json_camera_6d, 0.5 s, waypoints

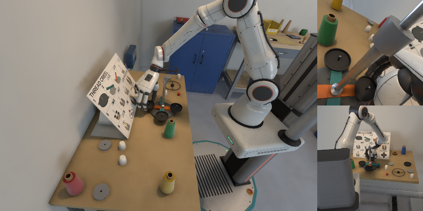R -61 -13 928, -9 73 67, -55 53 -65, 71, tips 21 17 177, 34 109 178, 9 110 178, -14 60 80, -31 60 72. Base. Camera 666, 8 -74 -66
{"arm": {"position": [-0.061, -0.013, 0.928], "rotation": [0.831, 0.427, -0.357, -0.550, 0.527, -0.648], "gripper": 0.071, "thumb": [0.021, 0.017, 0.177], "index": [0.034, 0.109, 0.178], "middle": [0.009, 0.110, 0.178], "ring": [-0.014, 0.060, 0.080], "little": [-0.031, 0.060, 0.072]}, "base": [0.000, 0.000, 0.000]}

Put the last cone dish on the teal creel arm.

{"arm": {"position": [-0.061, -0.015, 0.926], "rotation": [0.833, 0.422, -0.358, -0.547, 0.529, -0.648], "gripper": 0.086, "thumb": [0.021, 0.013, 0.177], "index": [0.034, 0.120, 0.178], "middle": [0.009, 0.120, 0.178], "ring": [-0.014, 0.058, 0.085], "little": [-0.031, 0.058, 0.076]}, "base": [0.001, 0.000, 0.000]}
